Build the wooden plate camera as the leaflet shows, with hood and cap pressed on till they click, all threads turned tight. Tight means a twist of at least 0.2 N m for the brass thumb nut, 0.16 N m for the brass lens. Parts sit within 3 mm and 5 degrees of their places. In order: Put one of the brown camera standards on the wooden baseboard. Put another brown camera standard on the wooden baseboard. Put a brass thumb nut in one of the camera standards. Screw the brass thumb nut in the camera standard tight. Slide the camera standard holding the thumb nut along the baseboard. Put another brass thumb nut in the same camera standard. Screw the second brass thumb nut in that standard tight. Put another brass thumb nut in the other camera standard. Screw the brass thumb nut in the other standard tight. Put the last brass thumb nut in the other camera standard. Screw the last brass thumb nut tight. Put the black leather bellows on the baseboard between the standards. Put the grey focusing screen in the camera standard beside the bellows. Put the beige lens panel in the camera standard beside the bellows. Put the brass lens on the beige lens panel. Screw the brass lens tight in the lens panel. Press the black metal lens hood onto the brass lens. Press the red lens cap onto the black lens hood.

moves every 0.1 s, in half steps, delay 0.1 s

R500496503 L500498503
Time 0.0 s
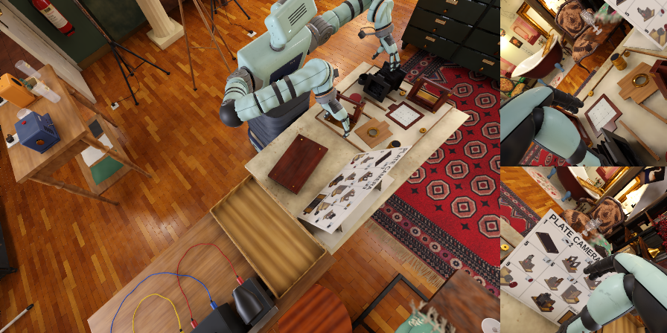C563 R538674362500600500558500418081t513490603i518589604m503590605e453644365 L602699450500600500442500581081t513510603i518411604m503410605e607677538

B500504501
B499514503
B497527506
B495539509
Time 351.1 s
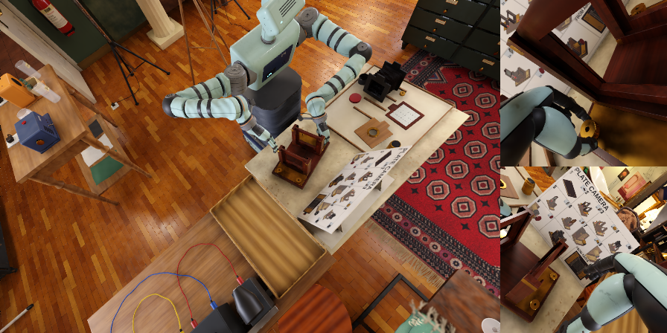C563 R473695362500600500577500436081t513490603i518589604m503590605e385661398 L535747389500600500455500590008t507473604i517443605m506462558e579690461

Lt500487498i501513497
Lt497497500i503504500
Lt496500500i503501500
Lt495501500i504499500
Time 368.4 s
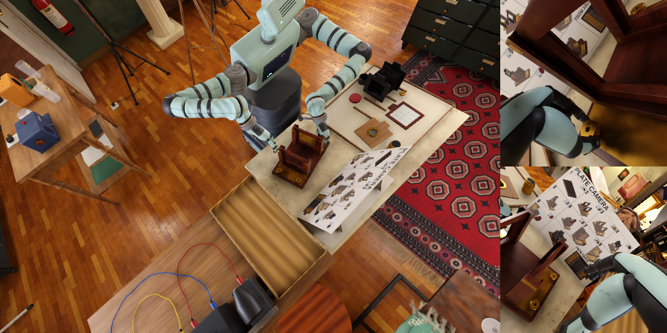C563 R473695362500600500577500436081t513490603i518589604m503590605e385661398 L535748389500600500455500590009t510474604i514442606m506462558e579690461

Lt497487498i503513497
Lt499486498i503513497
Li501513497
Lt496497500i503503500
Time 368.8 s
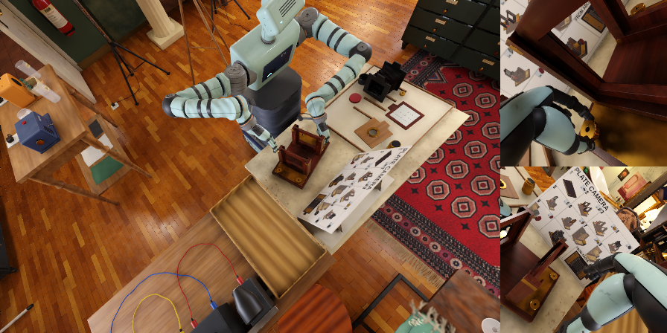C563 R473695362500600500577500436081t513490603i518589604m503590605e385661398 L535748389500600500455500590006t504472605i520445606m506462558e579690461

Lt495500500i504500500
Lt496502499i504499499
Lt500504499i500496499
Lt507507500i494493500
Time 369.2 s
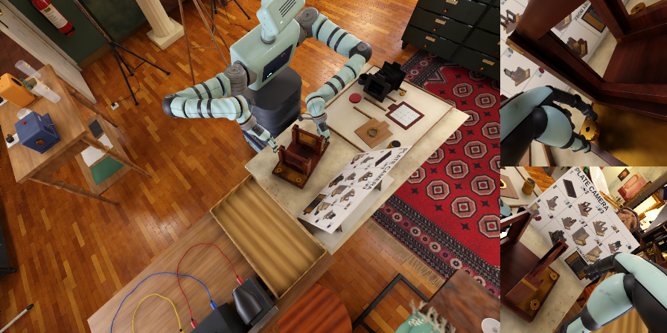C563 R474695362500600500577500436081t513490603i518589604m503590605e385661398 L535748389500600500455500590003t497470604i527446605m506462558e579690461

Lt513508500i488492500
Lt514506500i487495500
Lt509501500i491501500
Lt505494499i497507499
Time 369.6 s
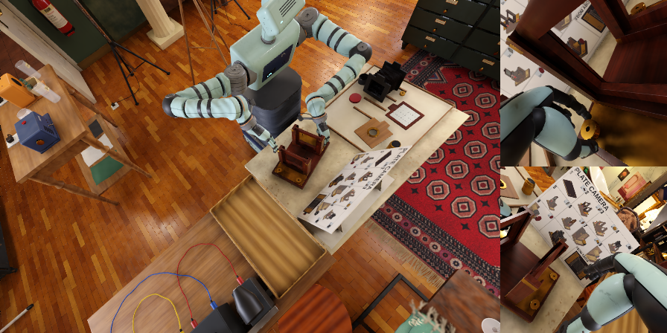C563 R473695362500600500577500436081t513490603i518589604m503590605e385661398 L535748389500600500455500590015t509477604i516438605m506462558e579690461

Lt502489498i500512498
Lt499489498i502512498
Lt498490498
Lt498490498
Lt498489497i503511497
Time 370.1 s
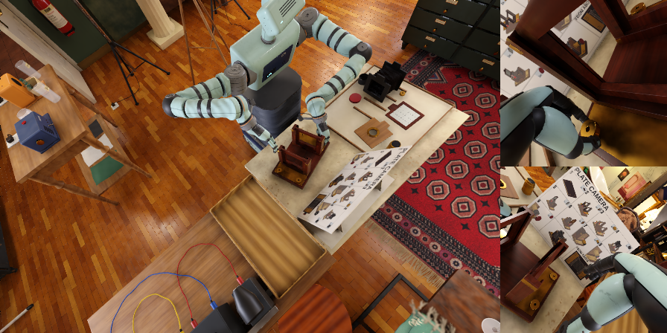C563 R473695362500600500577500436081t513490603i518589604m503590605e385661398 L535748389500600500456500590010t512475604i513442605m506462558e579690461

Lt497489497i504512497
Lt496488497i504512497
Lt497487498i504513497
Lt498486498i503513497
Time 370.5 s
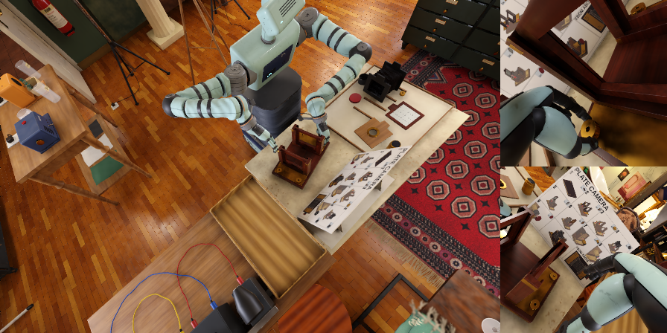C563 R473695362500600500577500436081t513490603i518589604m503590605e385661398 L535748389500600500455500590009t508474604i517443605m506462558e579690461

Li501513497
Lt496496500i502504500
Lt496499500i503501500
Lt495501500i504499500
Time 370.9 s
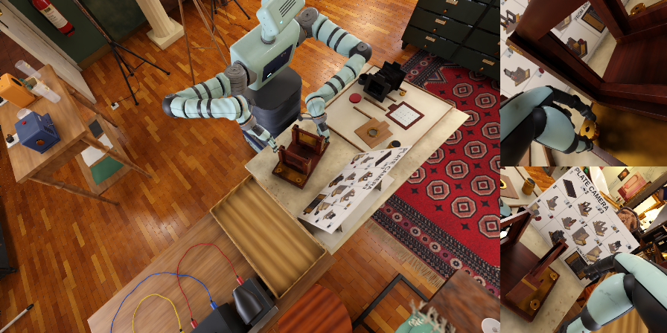C563 R473695362500600500577500436081t513490603i518589604m503590605e385661398 L535748389500600500455500590004t502471604i523446605m506462558e579690461

Lt498502499i502498499
Lt504505500i496495500
Lt511507500i490493500
Lt514507500i486494500
